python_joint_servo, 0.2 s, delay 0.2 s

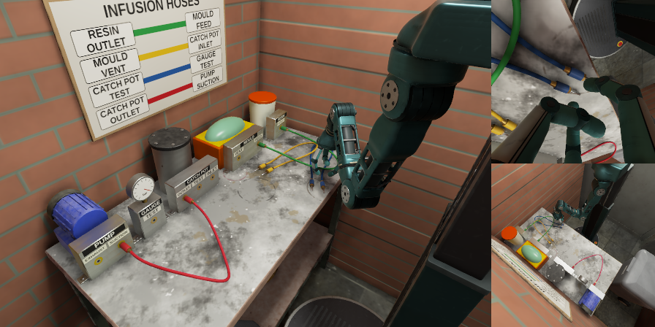R joints 44 8 126 -1 -108 -167, 316 -202 66, -7 25 -96, -55 80 25, 37, tips 0 30 106, 22 13 152, -22 13 152. Torso joints 710. Base. Camera -16 649 705, 53 -63 -57, -77 -64 0
arm.servo_j([0.768, 0.139, 2.195, -0.019, -1.881, -2.912])
arm.gripper.move(0.037)
arm.move_thumb(0.000, 0.030, 0.106)
arm.move_index(0.022, 0.013, 0.152)
arm.move_middle(-0.022, 0.013, 0.152)
torso.move(0.710)
base.move(0.000, 0.000, 0.000)

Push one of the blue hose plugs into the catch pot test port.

arm.servo_j([0.766, 0.164, 2.067, -0.031, -1.886, -2.915])
arm.move_middle(-0.022, 0.012, 0.152)
